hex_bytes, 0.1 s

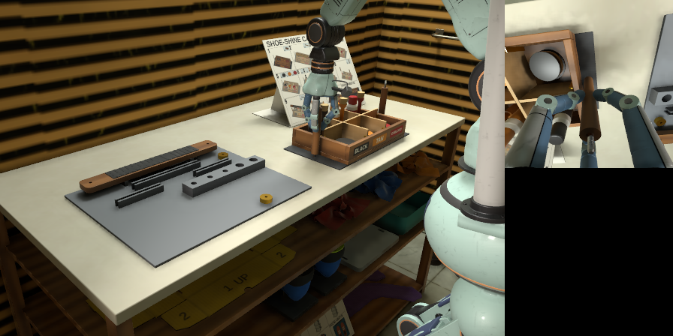R 187 430 1199, -1 100 -1, -99 -1 -16, 14, tips 0 -15 146, 14 8 146, -13 7 146. Base. Camera 527, 1 43 91, 100 -2 0

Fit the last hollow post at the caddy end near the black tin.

7FF801822800800800FFD8007D081883081481B7D4826814800800800
